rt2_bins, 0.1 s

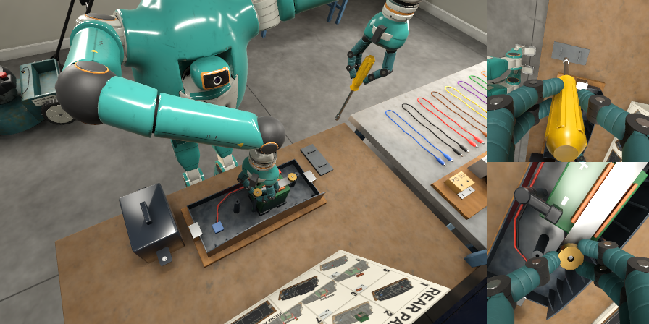R 477 -24 152, 3 1 -100, 82 58 3, 14, tips 0 -15 145, 12 18 147, -12 14 146. L 391 317 364, 0 0 -100, 99 16 0, 13, tips 0 16 145, 12 -12 145, -12 -16 146. Base. Camera 704 -227 742, -46 31 -83, 47 88 6

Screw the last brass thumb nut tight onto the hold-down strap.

0 128 128 128 128 129 82 255 128 128 128 128 129 128 128 128 128 128 128 128 128 128 128 255 128 128 128 128 128 128 128 128 128 128 128 128
